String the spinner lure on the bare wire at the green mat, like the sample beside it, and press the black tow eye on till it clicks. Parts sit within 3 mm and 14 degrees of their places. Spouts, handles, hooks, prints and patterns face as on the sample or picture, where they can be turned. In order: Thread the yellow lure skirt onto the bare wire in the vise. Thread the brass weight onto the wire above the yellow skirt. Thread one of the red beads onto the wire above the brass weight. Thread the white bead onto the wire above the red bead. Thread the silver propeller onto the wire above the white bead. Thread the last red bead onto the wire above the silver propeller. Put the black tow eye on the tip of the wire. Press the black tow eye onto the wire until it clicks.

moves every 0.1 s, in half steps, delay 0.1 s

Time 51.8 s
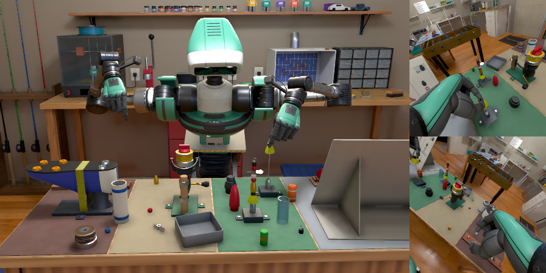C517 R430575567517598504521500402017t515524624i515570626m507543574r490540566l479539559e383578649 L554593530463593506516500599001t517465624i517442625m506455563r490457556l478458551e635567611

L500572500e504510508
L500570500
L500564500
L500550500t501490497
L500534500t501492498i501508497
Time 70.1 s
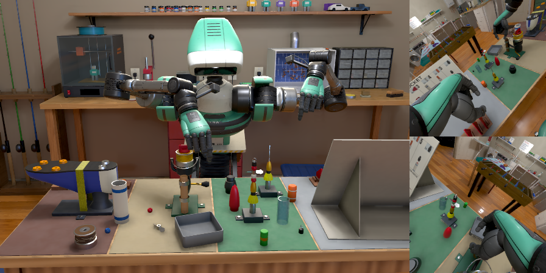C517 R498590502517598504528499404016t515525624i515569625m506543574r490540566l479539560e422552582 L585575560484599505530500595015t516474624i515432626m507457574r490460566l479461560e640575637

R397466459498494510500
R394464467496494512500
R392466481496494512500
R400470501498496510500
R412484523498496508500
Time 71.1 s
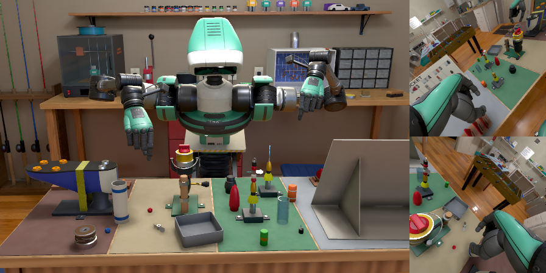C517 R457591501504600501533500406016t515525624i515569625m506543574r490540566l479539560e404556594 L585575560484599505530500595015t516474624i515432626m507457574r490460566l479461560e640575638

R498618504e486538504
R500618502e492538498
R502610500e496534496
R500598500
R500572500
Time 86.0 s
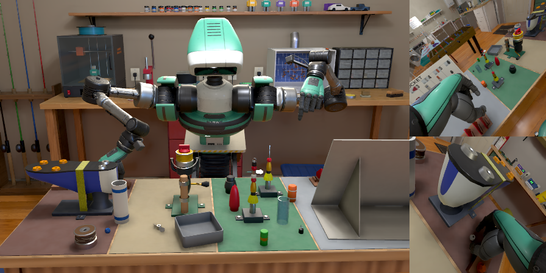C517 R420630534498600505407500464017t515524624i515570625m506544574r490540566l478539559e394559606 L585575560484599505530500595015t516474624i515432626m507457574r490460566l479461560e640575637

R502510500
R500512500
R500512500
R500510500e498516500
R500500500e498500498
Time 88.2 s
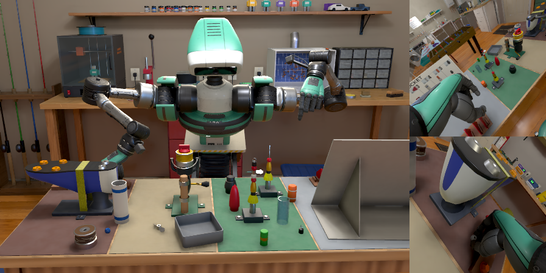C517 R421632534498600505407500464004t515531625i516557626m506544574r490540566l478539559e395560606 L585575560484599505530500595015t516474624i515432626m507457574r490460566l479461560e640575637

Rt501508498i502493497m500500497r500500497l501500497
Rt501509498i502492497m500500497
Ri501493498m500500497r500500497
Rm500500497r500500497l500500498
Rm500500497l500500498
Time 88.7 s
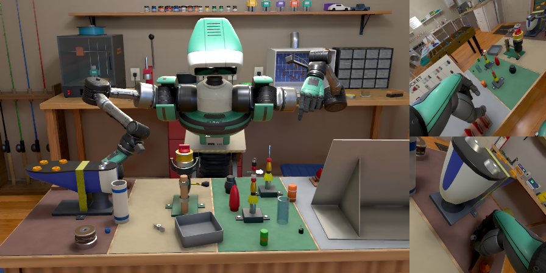C517 R421632534498600505407500464003t515532624i517556626m506544571r490540563l479539556e395560606 L585575560484599505530500595015t516474624i515432626m507457574r490460566l479461560e640575637

Ri501492497m500500497r500500497l500501498
hold
R500498500m500500497r500501498l500501498
R500494500
R500484500
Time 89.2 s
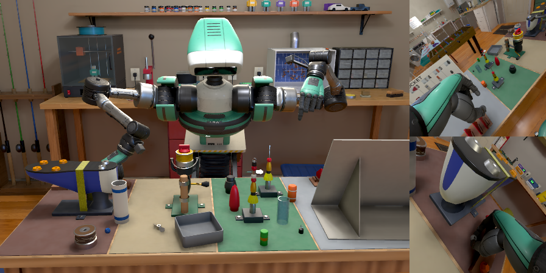C517 R421632534498600505407500464003t515532624i516556626m506544567r490540559l478540553e395560606 L585575560484599505530500595015t516474624i515432626m507457574r490460566l479461560e640575637

R500474502m500501499r500501499l500501499
R506454502498498500500
R516428504498496500500
R536412508500488500500
R562412515502480502500
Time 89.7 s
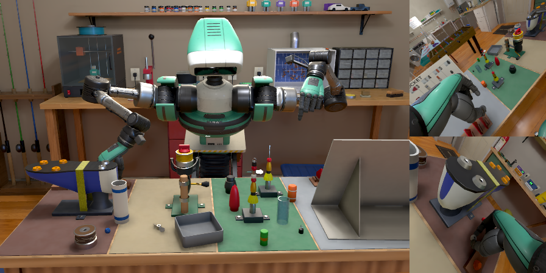C517 R422623534498600504407500463003t515532624i516556626m506545565r490542558l478542552e394558608 L585575560484599505530500595015t516474624i515432626m507457574r490460566l479461560e640575637

R584430519502474502500e520462488
R600450521500470500500e526462480
R610466521500466500500
R614474523500464500500
R614478521502464500500
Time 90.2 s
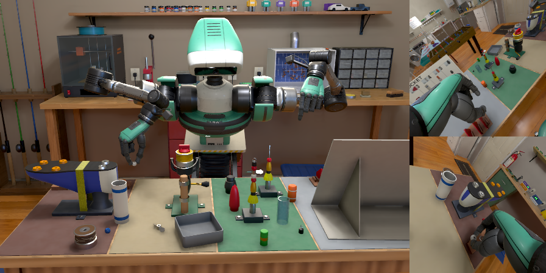C517 R442607539497600504418499443003t515532624i516556626m506545565r490542558l478542552e399550605 L585575560484599505530500595015t516474624i515432626m507457574r490460566l479461560e640575637

R614478519502464498500
R614478515500464498500e550468465
R614478513500464498500e556466465
R614476507500462500500
R614474501500462500500
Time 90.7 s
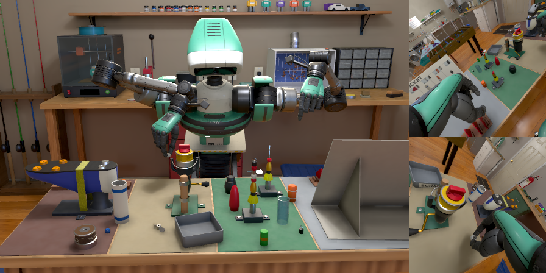C517 R471602543495600503439499421003t515532624i516556626m506545565r490542558l478542552e411542595 L585575560484599506530500595015t516474624i515432626m507457574r490460566l479461560e640575637

R614478495500464498500
R614478491502464498500
R614478485502464498500e572486469
R612476481500464498500e570486475
R612476477498464498500
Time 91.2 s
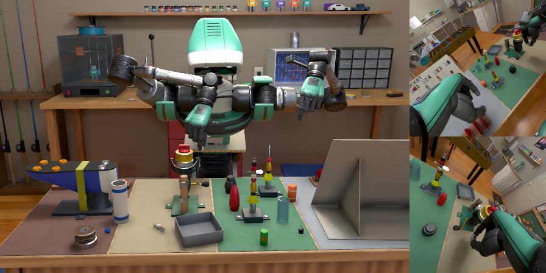C517 R500596542494600502467500406003t515532624i516556625m506545565r490542558l478542552e428538586 L585575560484599505530500595015t516474624i515432626m507457574r490460566l479461560e640575637

R610474473498464498500
R610476469500464498500
R610476467500464498500
R606478469498464500500
R600478471498466498500
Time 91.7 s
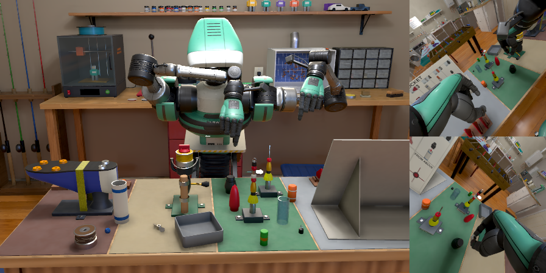C517 R528590535494600501498501400003t515532624i516556626m506545565r490542558l478542552e448537580 L585575560484599505530500595015t516474624i515432626m507457574r490460566l479461560e640575637

R582482475498472498500
R558486481498482498500
R532492488498490498500
R514494494
R502498498
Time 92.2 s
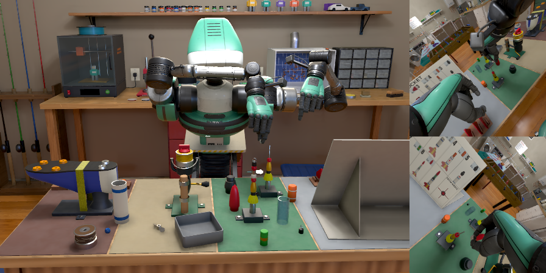C517 R547586530495600499519500402003t515532624i516556625m506545565r490542558l478542552e462540578 L585575560484599505530500595015t516474624i515432626m507457574r490460566l479461560e640575637

hold
R498500500500500500500
hold
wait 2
R508498500
R518498500
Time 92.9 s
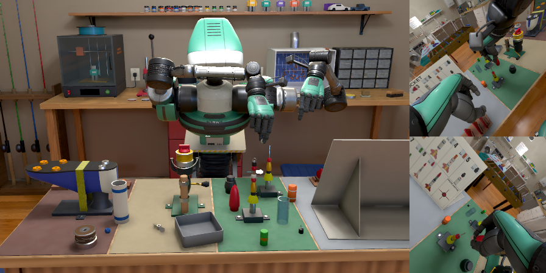C517 R547586530495600499519500402003t515532624i516556625m506545565r490542558l478542552e462540578 L585575560484599505530500595015t516474624i515432626m507457574r490460566l479461560e640575637

R526500500e526516494
R524502500e524520492
R516506500
R508506500
R502512500
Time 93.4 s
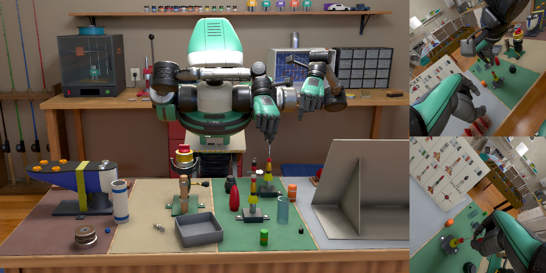C517 R552587529495600499519500402003t515532624i516556625m506545565r490542558l478542552e466543577 L585575560484599506530500595015t516474624i515432626m507457574r490460566l479461560e640575637

R500518500
R498530500
R498540500e496524488
R498544500e496538482
R500542500t500506498i501494498e496538486
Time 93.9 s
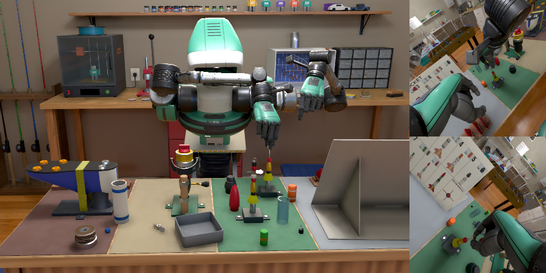C517 R552593529495600499519500402003t516532624i516556625m506545565r490542558l478542552e466546576 L585575560484599505530500595015t516474624i515432626m507457574r490460566l479461560e640575637

R500532500t500502500i500498500e496522492
R498524500t500499500i500501500
Rt500499500i500501500
Rt500498500i500502500
Rt500498500i500503500
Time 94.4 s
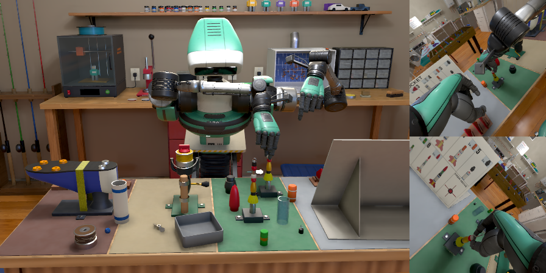C517 R552600529495600499519500402006t516530625i516557626m506545565r490542558l478542552e465551574 L585575560484599505530500595015t516474624i515432626m507457574r490460566l479461560e640575637

Rt500495500i499508500m500500501r500500501l500499501
Rt500494500i499510500m500498504r500499504l501498503
Rt500497500m500499503l500499502
Rm500498505l501498503
Rt500501500m500498504r500500502l501498503
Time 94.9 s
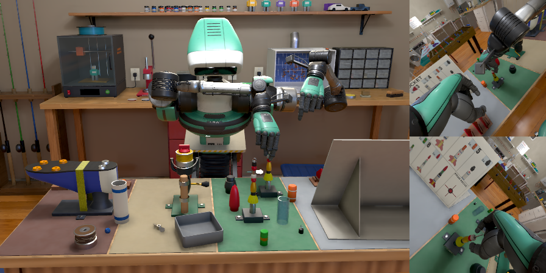C517 R552600529495600499519500402015t515525625i515567626m506544568r490541561l478540554e465551574 L585575560484599505530500595015t516474624i515432626m507457574r490460566l479461560e640575637

R490492498m500499504r500500502
R474482494r500500502l500500502
R448474481500506500500m500501502r500500502
R426472469500512498500r500500502l500500501
R411478453500520498500r500500502l500500501
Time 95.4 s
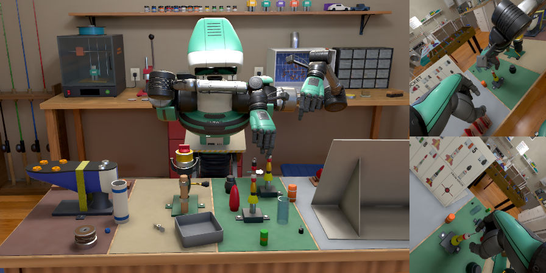C517 R547598528495600499518500402015t515525625i515568626m506542572r490541564l479538558e461550574 L585575560484599505530500595015t516474624i515432626m507457574r490460566l479461560e640575637

R403484443500524498500m500501501l500500501
R401488439500528498500
R401490439498528496500l500501501
R401490439498528498500
R401490437498528498500
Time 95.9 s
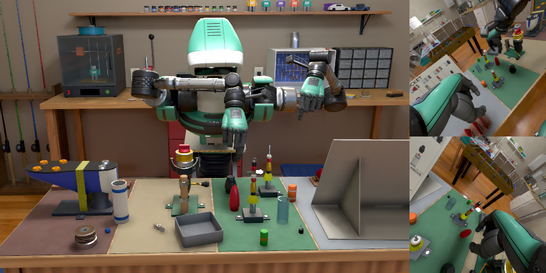C517 R523593514497600499497499400015t515526625i515568626m507543574r490541566l478539559e447549574 L585575560484599505530500595015t516474624i515432626m507457574r490460566l479461560e640575637

R403488437500528498500l501500500
R403490439500528498500
R403490439500528498500
R401490439498530496500
R401490439498530496500
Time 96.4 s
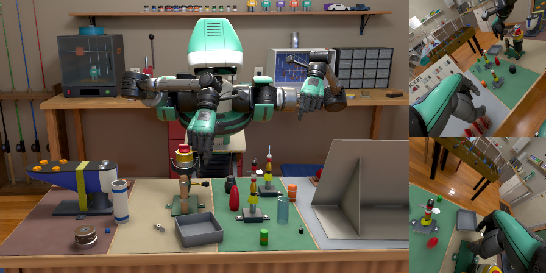C517 R499591499499600500473499404015t515526625i515568626m507543574r490541566l479539559e438551576 L585575560484599505530500595015t516474624i515432626m507457574r490460566l479461560e640575637

R403492439498528498500
R407506439498526498500
R411524443498526498500
R423554453500522498500
R440578463500518498500
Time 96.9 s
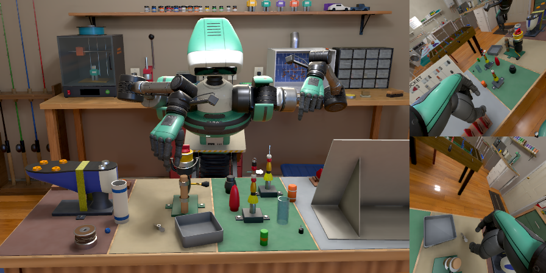C517 R475592484502600499451500413015t515526625i515568626m507543574r490541566l479539559e435554575 L585575560484599505530500595015t516474624i515432626m507457574r490460566l479461560e640575637

R464600476498510500500
R482608488498506500500
R494608498
R498602500
R500580500
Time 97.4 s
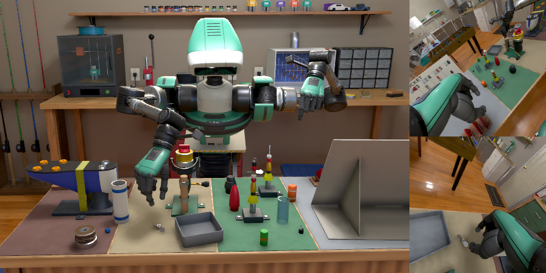C517 R466618478503600498443500418015t515526625i515568626m507543574r490541566l479539559e434566573 L585575560484599505530500595015t516474624i515432626m507457574r490460566l479461560e640575637

R502554500
R500526500
hold
R500500500
hold
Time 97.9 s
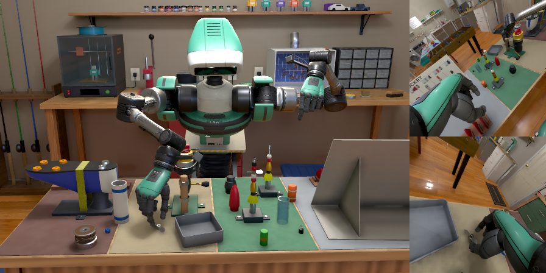C517 R466628478503600498443500417015t515526625i515568626m507543574r490541566l479539559e434570573 L585575560484599505530500595015t516474624i515432626m507457574r490460566l479461560e640575637

hold
Rt500499500i500501500
R502502500
R504506498500502500500
R504510496
R504510496
R502510498
R502510500
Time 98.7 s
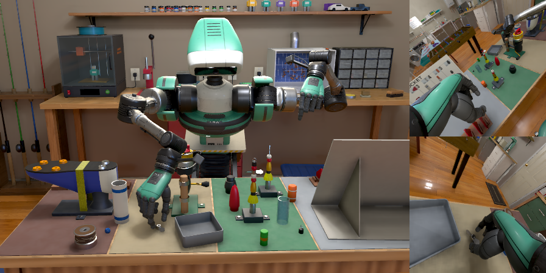C517 R466630477503600498443500418017t515525625i515569626m507543574r490541566l479539559e435571572 L585575560484599505530500595015t516474624i515432626m507457574r490460566l479461560e640575637

R500510500
R500508500
R500508500
R500508500
R500510502
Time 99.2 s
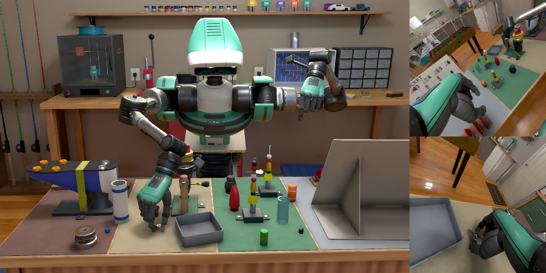C517 R467632477503600498443500418016t515525625i515569626m507543574r490541566l479539559e436572572 L585575560484599505530500595015t516474624i515432626m507457574r490460566l479461560e640575637

R500498502
hold
Ri500499499
R500500500
hold
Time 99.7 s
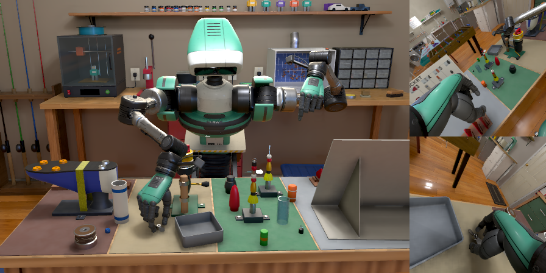C517 R467632477503600498443500418016t515525625i515569625m507544574r490541566l479539559e436572572 L585575560484599506530500595015t516474624i515432626m507457574r490460566l479461560e640575637

hold
R500498500500502500500
Rt500504500i500499501
Rt500506500i500497501
R500498500i500496500
Rt500505500i500494500
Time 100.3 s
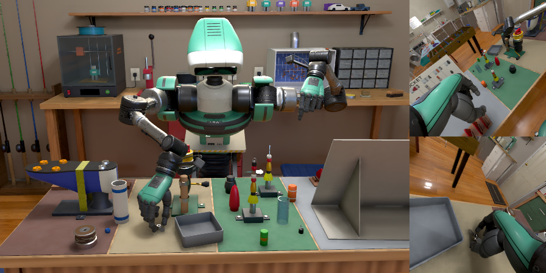C517 R467632477503600498442500418010t515530625i515566626m507544574r490541566l479539559e436572572 L585575560484599505530500595015t516474624i515432626m507457574r490460566l479461560e640575637

Rt500505500i500494500
Rt499505500i500495500
Rt500505500i501494500
Rt500505500i501494500
Rt500502499i500498499
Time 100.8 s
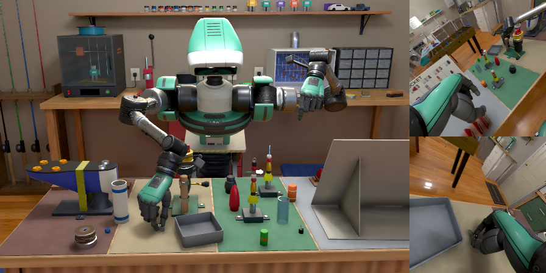C517 R467632477503600498442500418001t515535625i516560626m507544574r490541566l479539559e436572572 L585575560484599505530500595015t516474624i515432626m507457574r490460566l479461560e640575637

Rt501506498i501494498m500500499r500500499l500500499
Rt501508497i501492497m500500497r500500497l500500497
Rt500509497
Rm500500497r500500497l501500497
Rm500500497r500500497l501501498
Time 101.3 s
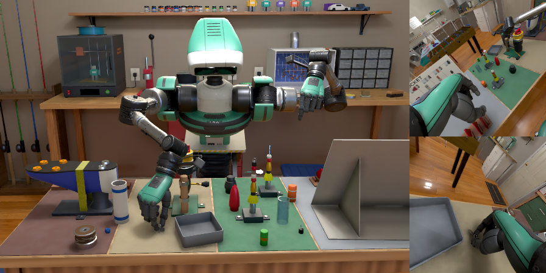C517 R467632477503600498442500418000t515536624i516559626m507544571r490540563l479539557e436572572 L585575560484599505530500595015t516474624i515432626m507457574r490460566l479461560e640575637

Rt501507498m500500497l501501498
Rm500500497r500500497l500500498
R500496500
R500494500m500500497r500501498l500501498
R500484500
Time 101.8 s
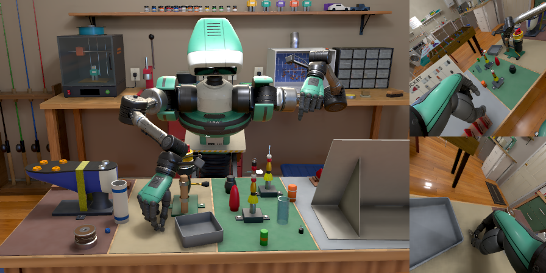C517 R467632477503600498442500418000t515536624i516559626m507544567r490541559l479540553e436572572 L585575560484599505530500595015t516474624i515432626m507457574r490460566l479461560e640575637

R500474502
R504452500m500501498r499501499l500501499
R510428498500498500500
R526412492500494500500
R546414487500490500500
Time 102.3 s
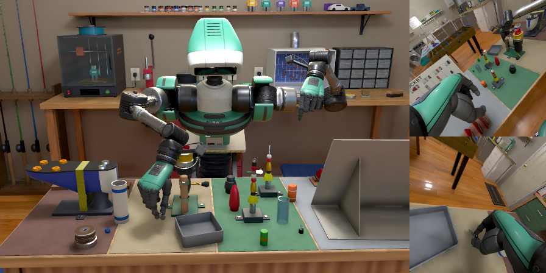C517 R468621477503600498443500418001t515536624i516559626m507545564r490542558l479542552e437568572 L585575560484599505530500595015t516474624i515432626m507457574r490460566l479461560e640575637

R568432485500486500500
R582456487500482500500
R592470505500478500500
R598474529500472500500
R595468551498470500500
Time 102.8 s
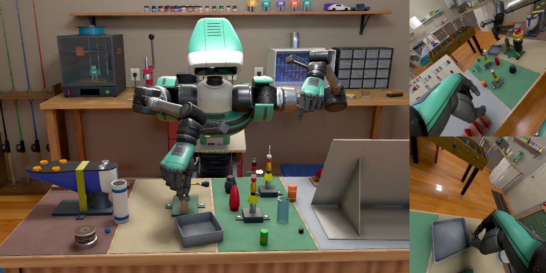C517 R487608475503600499455500411001t515536624i516559626m507545564r490542558l479542552e449563570 L585575560484599506530500595015t516474624i515432626m507457574r490460566l479461560e640575637

R591466565498468500500
R585468573500468500500
R581470577502468500500
R579470579502468500500
R579468581500468500500
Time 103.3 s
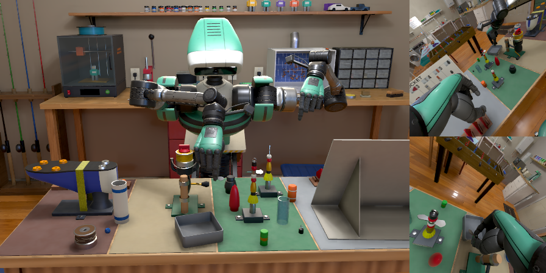C517 R511599494503600499484500401001t515536624i516559626m507545564r490542558l479542552e446556572 L585575560484599506530500595015t516474624i515432626m507457574r490460566l479461560e640575637

R579468581500468500500
R577468581502468498500
R577470581502468500500
R577470581500468500500
R577470581500468500500
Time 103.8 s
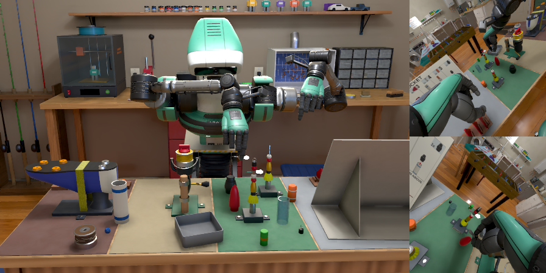C517 R529592512503600500509499400001t515536624i516559626m507545564r490542558l479542552e447553573 L585575560484599506530500595015t516474624i515432626m507457574r490460566l479461560e640575637

R571470575502470500500
R559478561502476500500
R541484543500482500500
R524490526500490498500
R510494512
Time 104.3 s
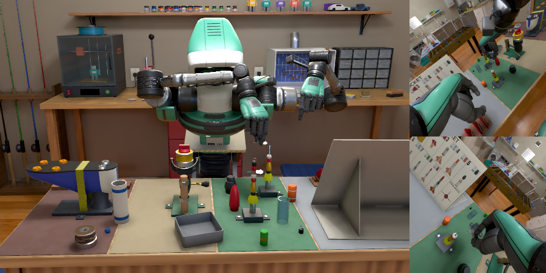C517 R544587527503600500530499405001t515536624i516559626m507545564r490542558l479542552e452549574 L585575560484599505530500595015t516474624i515432626m507457574r490460566l479461560e640575637

hold
hold
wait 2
R514500504500496500500
R528500508500494500500
R538502512500492500500
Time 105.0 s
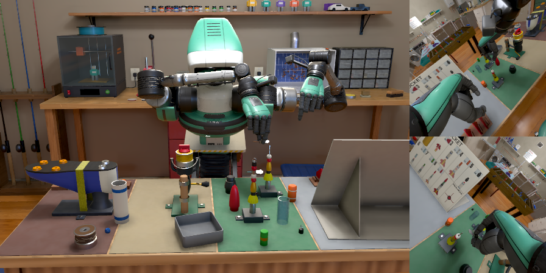C517 R546586528504600501532500405001t515536624i516559626m507545564r490542558l479542552e453549574 L585575560484599505530500595015t516474624i515432626m507457574r490460566l479461560e640575637

R536502512500492500500
R526504508500494500500
R512506504
R504510502
R500516502
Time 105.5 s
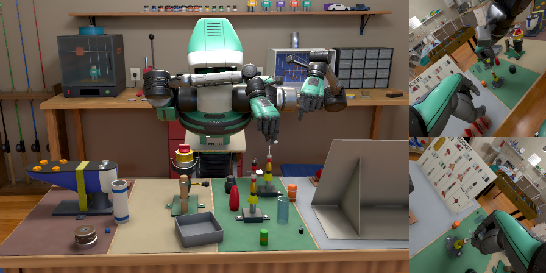C517 R552588530503600501536500407001t515536624i516559626m507545564r490542558l479542552e459550573 L585575560484599505530500595015t516474624i515432626m507457574r490460566l479461560e640575637

R500524500
R500530500
R500532500
R498530500
R498524500
